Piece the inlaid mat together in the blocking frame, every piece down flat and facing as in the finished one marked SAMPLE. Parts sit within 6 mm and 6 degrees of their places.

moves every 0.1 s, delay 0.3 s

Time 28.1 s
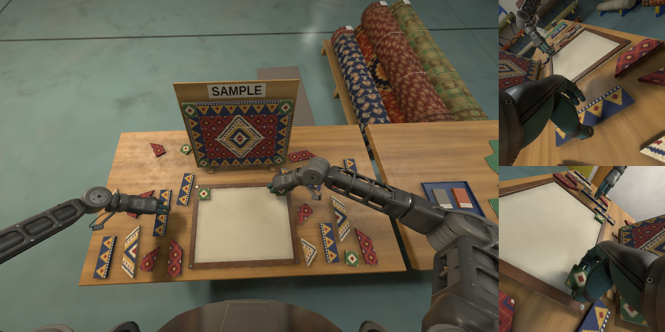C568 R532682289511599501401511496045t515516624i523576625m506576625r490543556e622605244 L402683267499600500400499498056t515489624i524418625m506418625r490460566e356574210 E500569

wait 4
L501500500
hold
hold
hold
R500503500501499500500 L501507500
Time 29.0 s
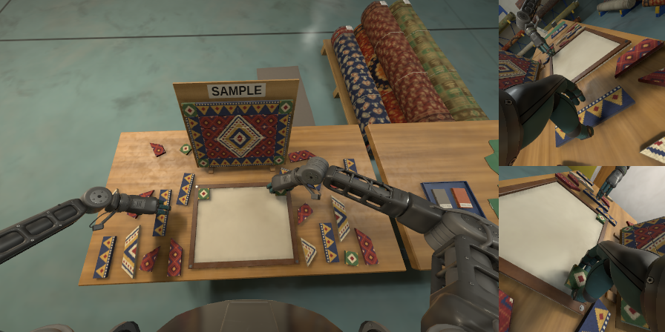C568 R532682289511599501401511496045t515516624i523576625m506576625r490543556e622605244 L402683267499600500400499498056t515489624i524418625m506418625r490460566e356574210 E500569

R501506500 L501513500500500499500
R501509499501499499500 L501514500
R501510499 L501511500
R500508500 L500507500
R500505501 L500503500
R500503501 L500501500
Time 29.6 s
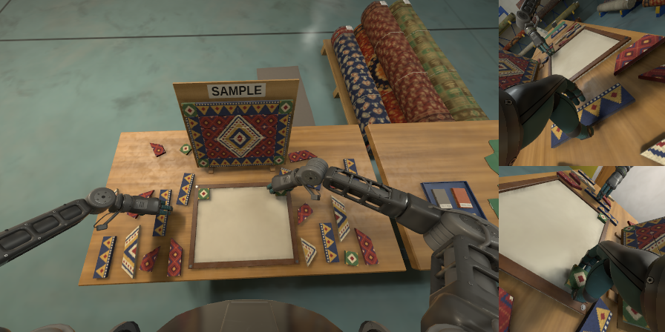C568 R533685289512599502401512494045t515516624i523576625m506576625r490543556e621606244 L402689267500600500400500498056t515489624i524418625m506418625r490460566e357577212 E500569

R501502501
R501501501
hold
hold
hold
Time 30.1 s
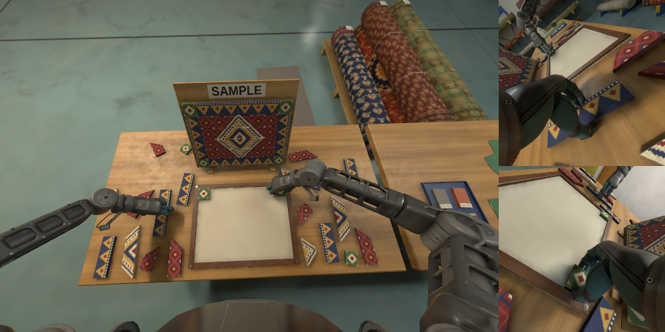C568 R533687290512599502401512494045t515516624i523576625m506576625r490543556e621607244 L402689267500600500400500498056t515489624i524418625m506418625r490460566e357577213 E500569

Rt501508499i500496500m500496499 Lt500495500i500505500m500505500
Rt500499500i500499500m500499500 L500501500
Rt500498500i500502500m500502500 Lt500495500i500505500m500505500
R500499500t500496500i500504500m500504500 Lt500496500i500505500m500505500
R500493500t500497500i500505500m500505500 Lt500497500i500501500m500501500
R501487500m500504500r500499502 Lt501491499i499503499m500503499r500500498
